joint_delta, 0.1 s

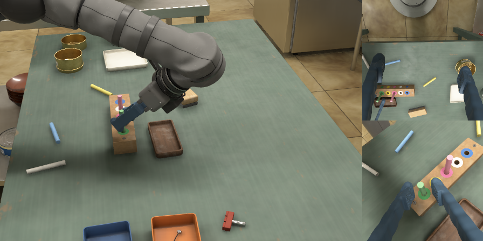R joints 90 -6 119 48 17 150 130, 561 -264 922, -45 54 -71, 77 64 0, 30. L joints 113 21 -82 117 -102 115 -144, 340 12 1146, 0 0 -100, 41 91 0, 124. Camera 345 -1088 1478, 32 76 -56, 92 -40 -1

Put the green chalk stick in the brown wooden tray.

R500500500500500500500478
